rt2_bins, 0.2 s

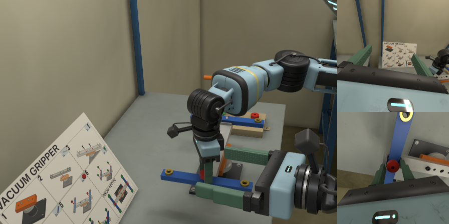R 575 25 154, 0 0 -100, 45 -89 0, 41. L 472 370 437, 98 -15 -8, -16 -98 -9, 110. Base. Camera 373 870 825, 29 -83 -48, -95 -31 -5

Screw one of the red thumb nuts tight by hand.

0 128 128 128 128 128 135 161 128 128 128 128 128 128 0 128 128 128
